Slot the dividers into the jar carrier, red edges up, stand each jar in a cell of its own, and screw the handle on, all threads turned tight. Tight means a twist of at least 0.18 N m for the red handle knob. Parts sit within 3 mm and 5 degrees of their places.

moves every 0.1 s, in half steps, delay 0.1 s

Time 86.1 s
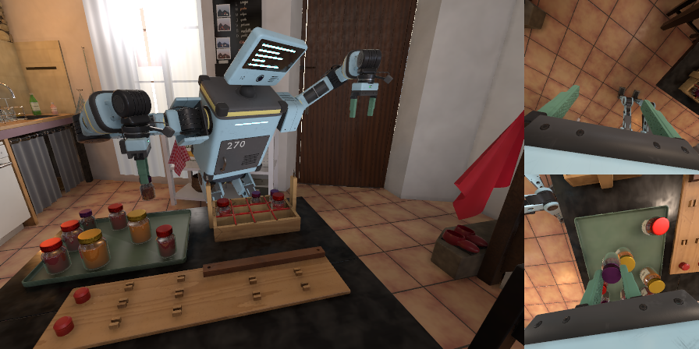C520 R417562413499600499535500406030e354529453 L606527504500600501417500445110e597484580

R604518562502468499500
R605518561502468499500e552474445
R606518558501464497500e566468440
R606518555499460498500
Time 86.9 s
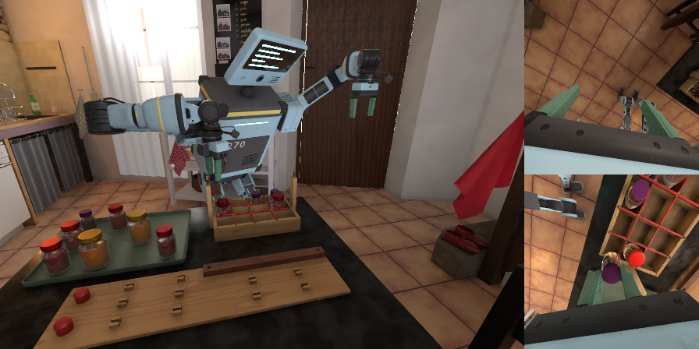C520 R462570437499600500575501434030e383519428 L606526503500600501417500445110e597484580

R586514518499478498500
R560510512500484500500
R531504506502492499500
hold
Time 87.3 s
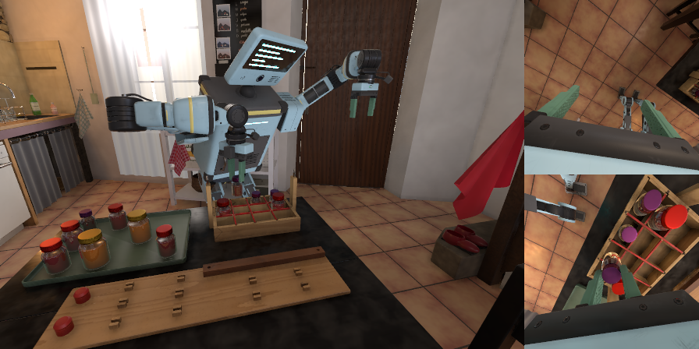C520 R479572441499600500584501446030e404516421 L606527504500600501417500445110e597484580

R500500500
hold
R500504500
R499516498
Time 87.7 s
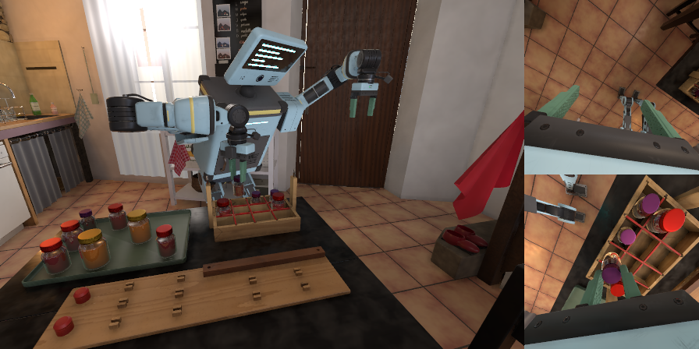C520 R479572441500600500584500446030e405516421 L606527504500600500417500445110e597484580

R498530497
R499546498
R500556500
R498552501e505516497
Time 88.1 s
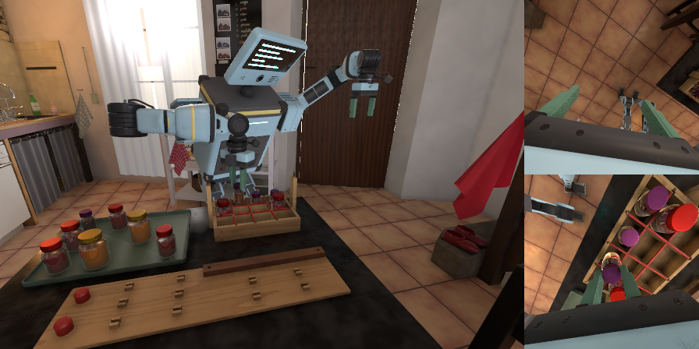C520 R479581441500600500584501446030e405519420 L606527504500600500417500445110e597484580

R498542501e502512499
R500528500
R499520498
R499510498498500501500
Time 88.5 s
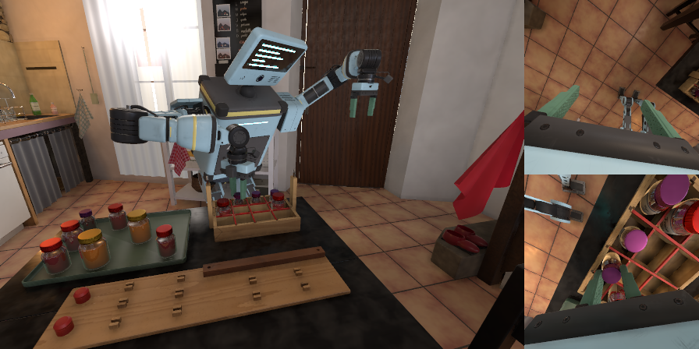C520 R479589441500600501584500446030e406523420 L606526504500600500417500445110e597484580

hold
R499508498
R499508498500500500500
R500500500
hold
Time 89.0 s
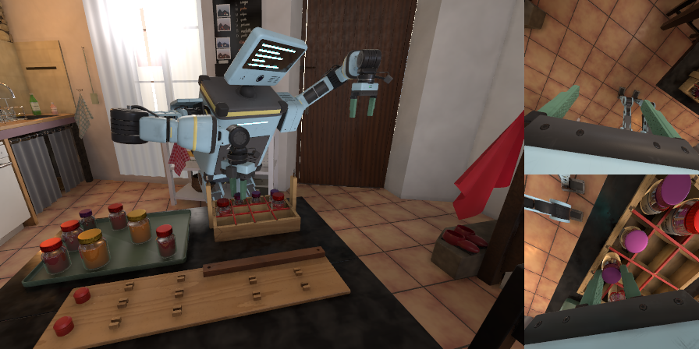C520 R479589441500600500584500446030e406523419 L606527504500600500417500445110e597484580

hold
hold
R499500498500500500510
R499500498500500500508
hold
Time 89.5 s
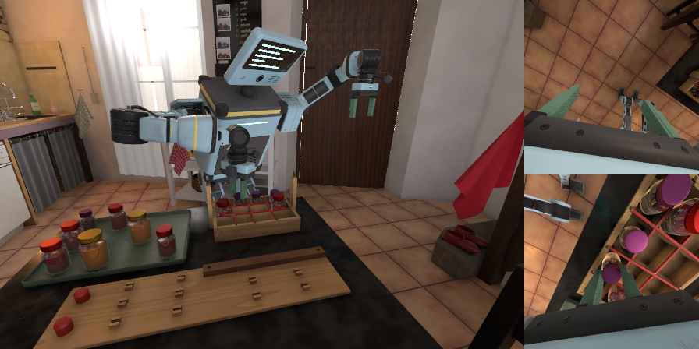C520 R479589441500600500584500446030e406523419 L606527504500600500417500445110e597484580

hold
hold
R500484500
R496466501
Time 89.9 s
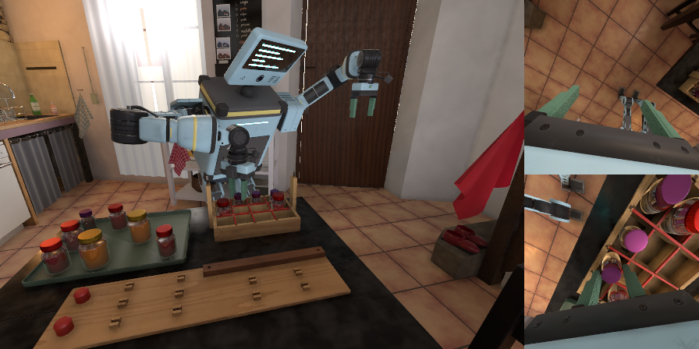C520 R479588441500600500584500446038e406523419 L606527504500600500417500445110e597484580

R464462501500506500500
R421470501500514500509
R391482500500518500500
R381494500502520499500
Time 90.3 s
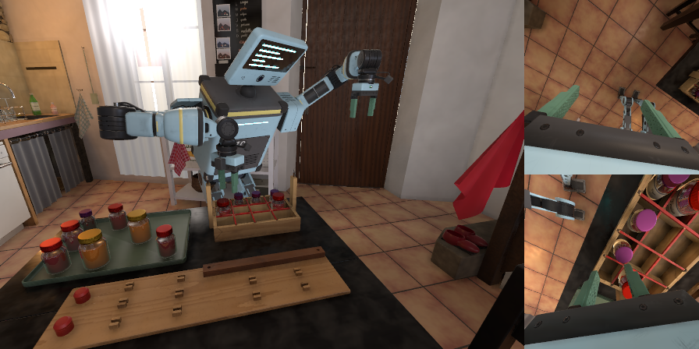C520 R467581441500600499581500441047e396521422 L606527504500600500417500445110e597484580

R381500490502520499500
R382502477501520502500
R382502470501520502500
R382502467501520502500
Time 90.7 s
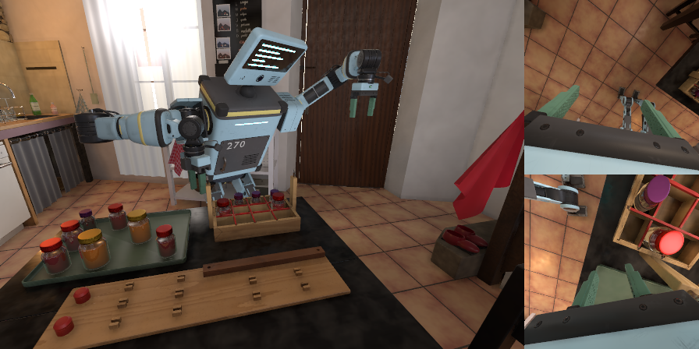C520 R441581437500600500571500429047e367527438 L606527504500600500417500445110e597484580

R384500466499520503500
R384500466498520501500e437532602 Le500500500
R382502467500520500500e449536601
R382502467500520500500e465528587
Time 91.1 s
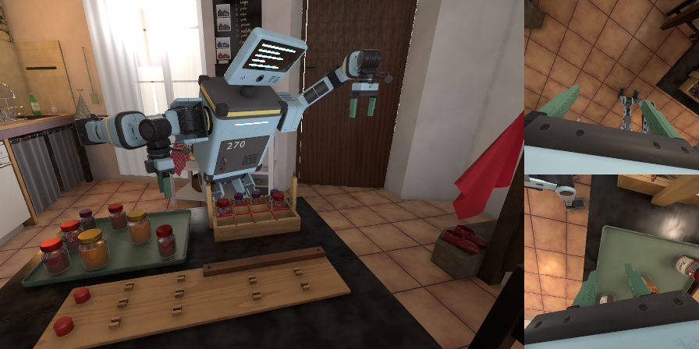C520 R416581430501600500559499419047e349533462 L606527504500600500417500445110e597484580

R383502464501520502500e474520574
R386502465499520503500e482514561
R386502465498520501500e488514552
R384500466498520501500e493510539
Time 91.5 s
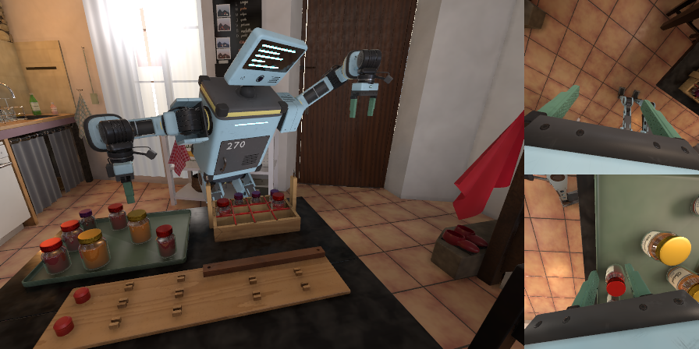C520 R391582422500600500546500411047e342538479 L606527504500600500417500445110e597484580

R387502467501520502500e494494526
R390502467501520502500e494480519
R417510475498514501500
R450520484498508501500
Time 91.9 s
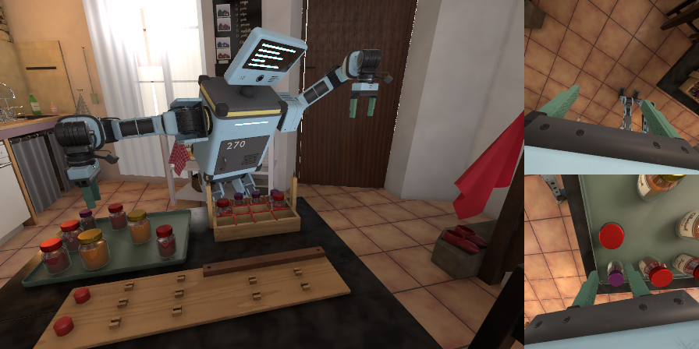C520 R367582415501600501532500405047e341538486 L606527503500600500417500445110e597484580

R479516490499504503500
R494506495
hold
hold
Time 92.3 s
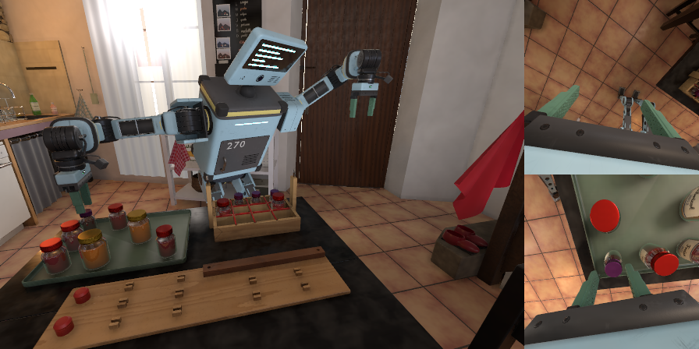C520 R363585413500600500530500405047e341537486 L606527504500600500417500445110e597484580

R501512497
R500522493
R499524496
R501522497497500499460
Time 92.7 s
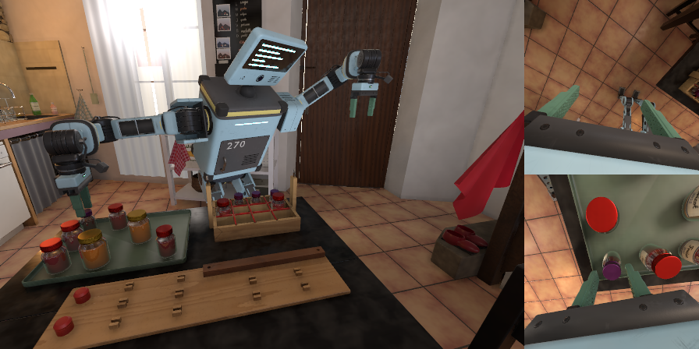C520 R363588412500600500530500405047e341536486 L606527504500600500417500445110e597484580

R500514500498500501460
R500504500500500500460
hold
R500496500
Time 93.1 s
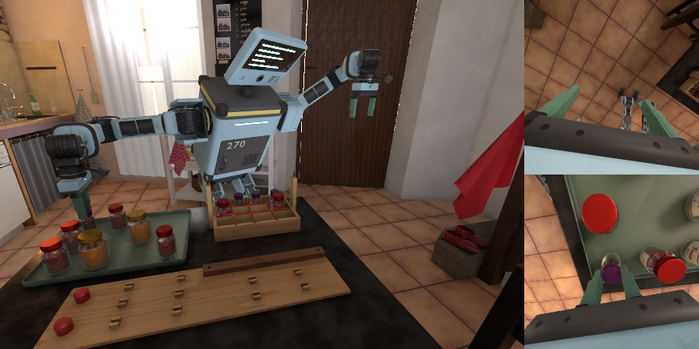C520 R363590412500600500530500405030e341536486 L606527504500600500417500445110e597484580

R500474500e500502500
R503446501e501502497
R510412500e499488491
R522392504500498500500e501462487 Le500500500
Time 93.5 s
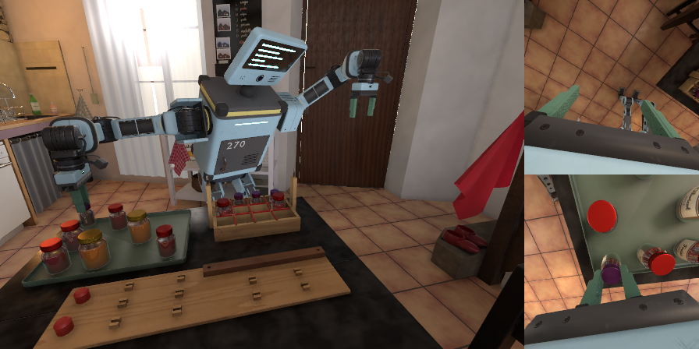C520 R363582412500600500530500405030e341537486 L606526503500600500417500445110e597484580

R558408513500486500500e500444490
R594438523500472500500e505444482
R616472527502466499500e506468474
R624498528502466499500
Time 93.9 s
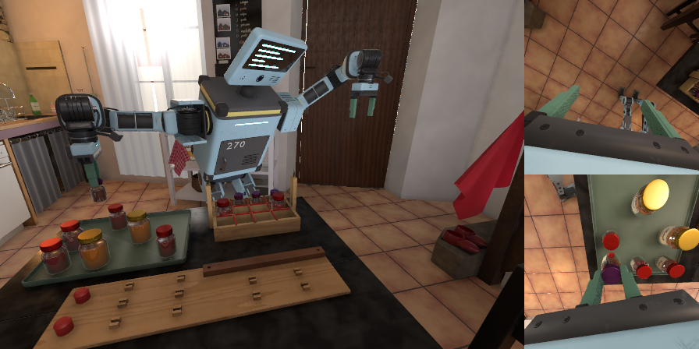C520 R378565416499600499543500410030e341527483 L606527504500600501417500445110e597484580

R627512529502466499500
R628514530501466497500
R628512530501466497500
R628512530500466500500
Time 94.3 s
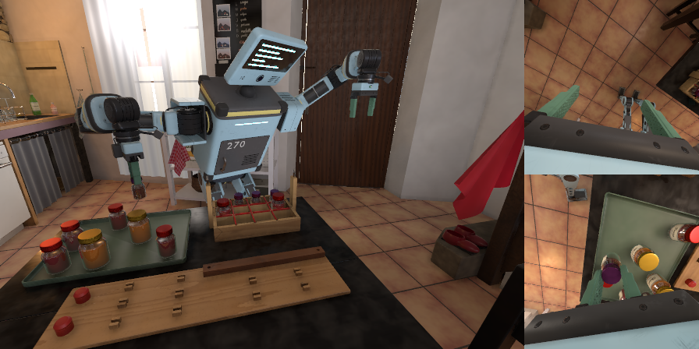C520 R405567423500600500564500424030e344525472 L606527503500600501417500445110e597484580

R629512532500464500500
R626512532501466497500
R628512530501466497500
R625512530500466500500e600514392
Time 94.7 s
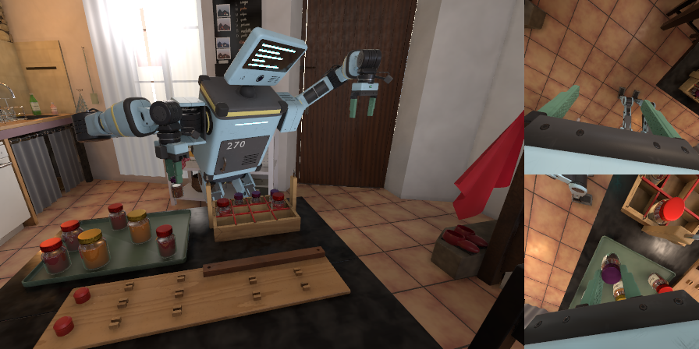C520 R432569431500600500582500443030e356528450 L606527503500600501417500445110e597484580

R627512529500466500500e617508399
R618510526500468500500e620506417
R594510520500476500500e595506441
R565506513499484498500
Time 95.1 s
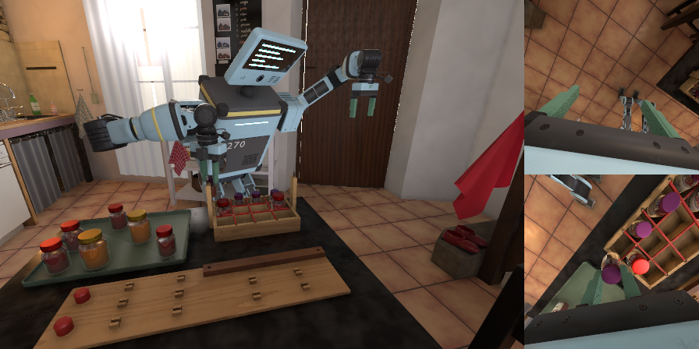C520 R459572437499600500594501465030e381531429 L606526503500600500417500445110e597484580

R533502506
hold
hold
R500500500500498500500
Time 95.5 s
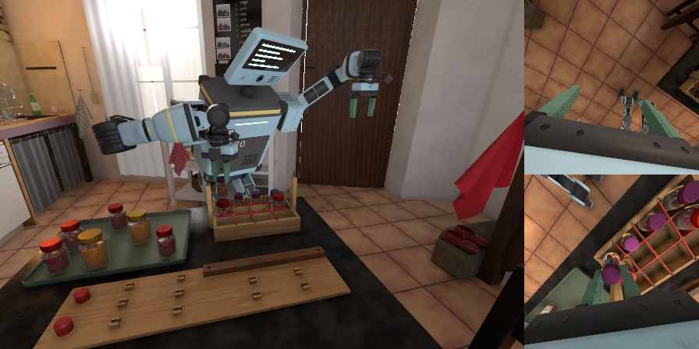C520 R465573438500600499595500469030e391531424 L606527504500600501417500445110e597484580

R500500500
hold
hold
hold
R501514497
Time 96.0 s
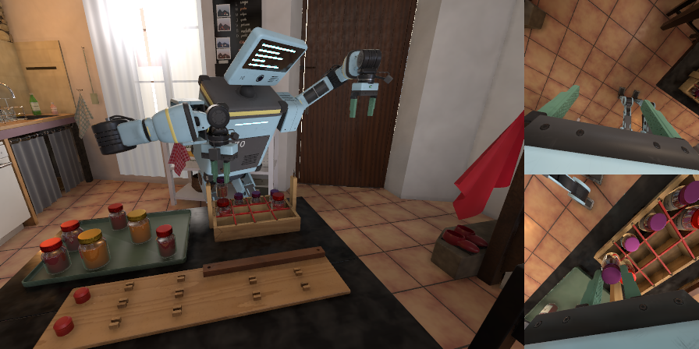C520 R465573438500600499595500470030e390532424 L606527504500600500417500445110e597484580

R499530496
R498546497
R499556498
R500552500
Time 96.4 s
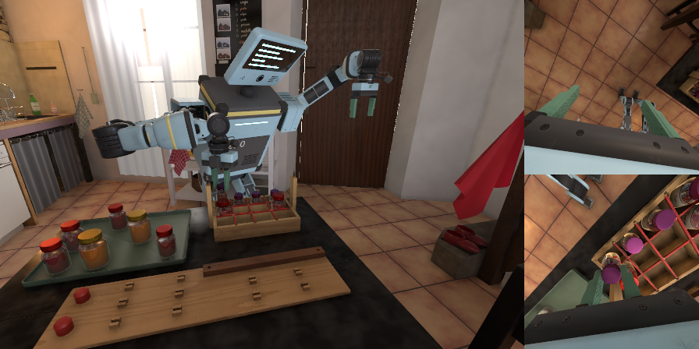C520 R465580437500600500595500470030e390534424 L606527504500600500417500445110e597484580

R498540501
R498530501
R500520500
R500510500
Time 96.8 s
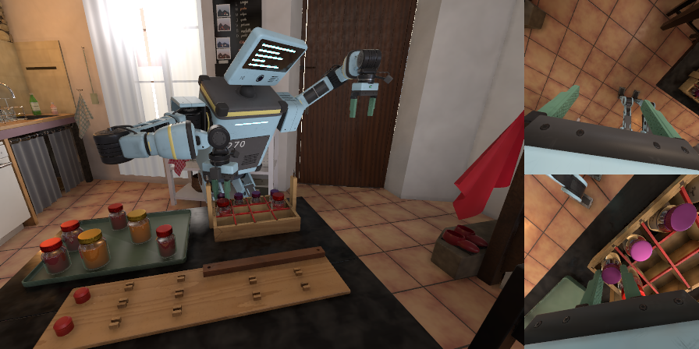C520 R465589438500600500595500470030e389538425 L606527504500600500417500445110e597484580

hold
hold
R500500500
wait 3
R500500500500500500510
R500500500500500500508
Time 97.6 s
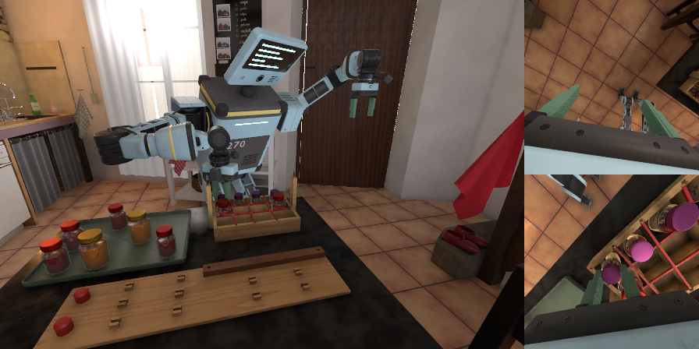C520 R465589437500600500595500470030e389539425 L606527504500600500417500445110e597484580

hold
hold
R500492500
R500470500
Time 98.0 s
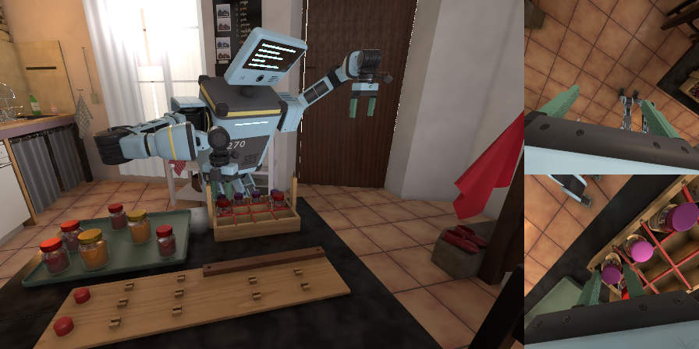C520 R465589438500600500595500470038e389539425 L606527504500600500417500445110e597484580

R487454506500508500500
R455454519500530500500
R423466515500546500517
R403478482500552500500
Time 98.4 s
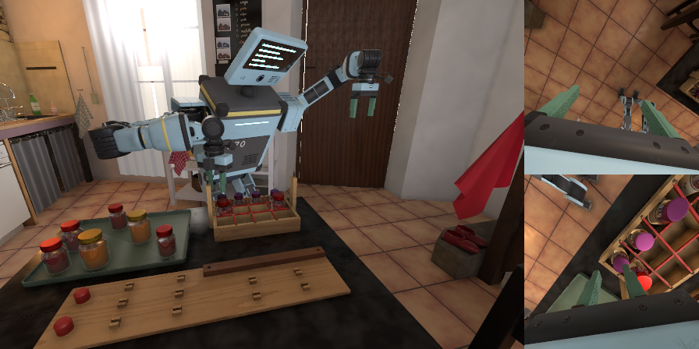C520 R458580440500600499590499457038e385535427 L606527503500600500417500445110e597484580

R407484443501556502500
R435488406501560502500
R462488382500562500500
R475490376500560500500
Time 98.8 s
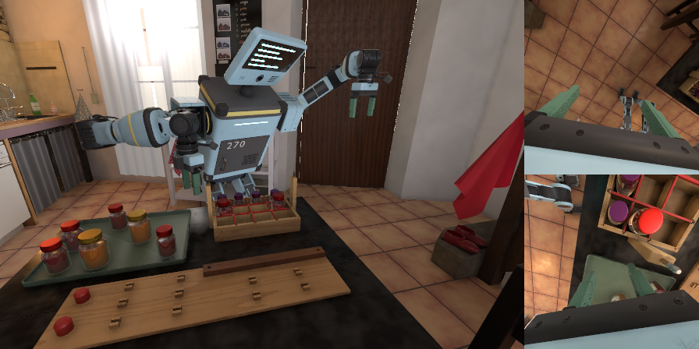C520 R442577425500600500563500423055e367532439 L606526504500600500417500445110e597484580

R478490374501556502500
R481488374498554501500e532498473
R483494380497552502500e534494472
R486510395498546501500e533502474
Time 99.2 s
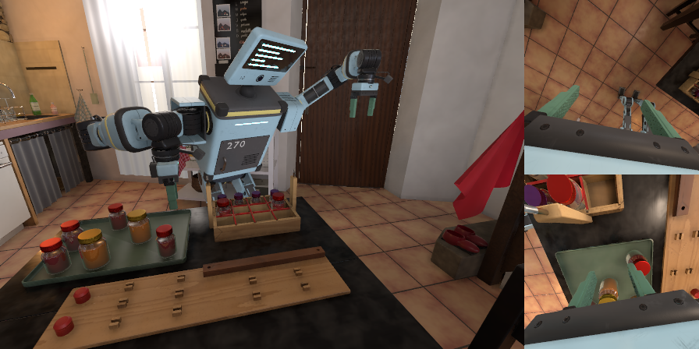C520 R437574398500600501525500403055e370532436 L606527504500600500417500445110e597484580

R490530422498536501500
R494546456
R499544484
R502524496498500501500
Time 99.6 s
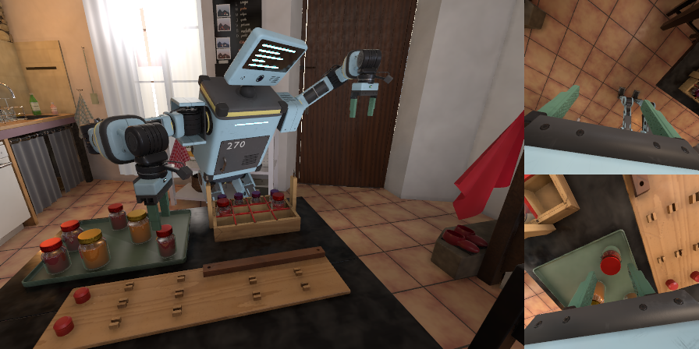C520 R435581384500600501504501400055e376533432 L606527503500600500417500445110e597484580

hold
R502502499
hold
R500500500
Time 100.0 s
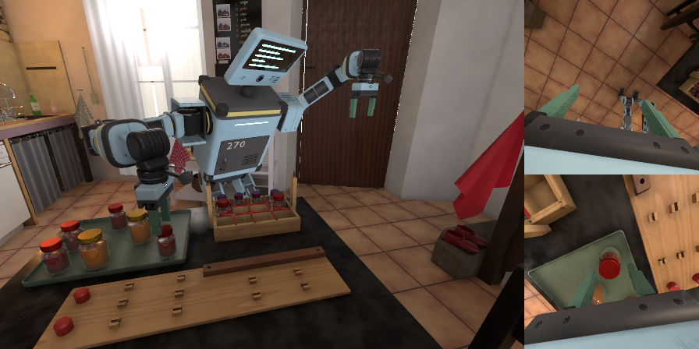C520 R435583383500600500504500400055e376534432 L606527504500600500417500445110e597484580

R500500500
R502508503
R502518506
R502522506
R499524503499498498460
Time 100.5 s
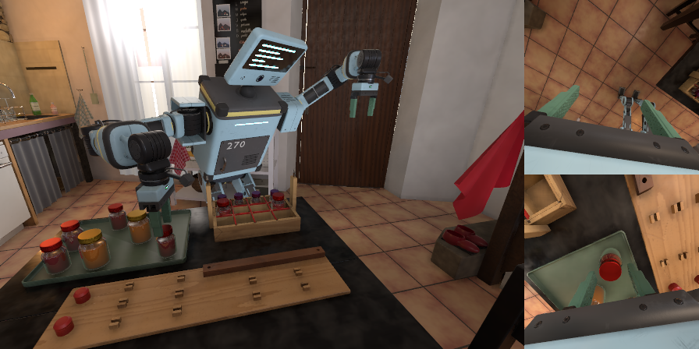C520 R435585384500600500504500400055e376535432 L606527504500600500417500445110e597484580

R500516500500498500460
R500506500500500500460
R500500500500500500460
R500500500500500500490
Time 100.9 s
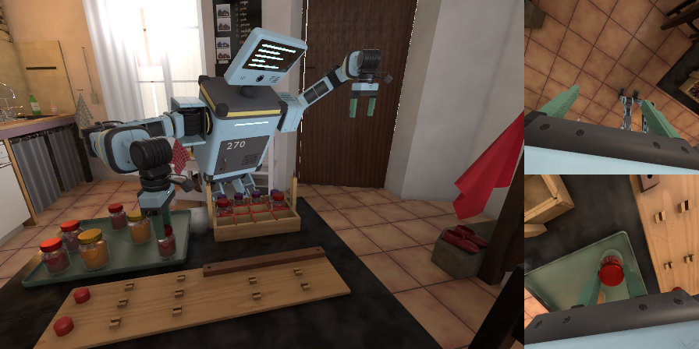C520 R435588384500600500505500400039e375535432 L606527504500600500417500445110e597484580

R501484502500500500490
R504462502500500500490
R528440512499490498500
R557432529500478500500
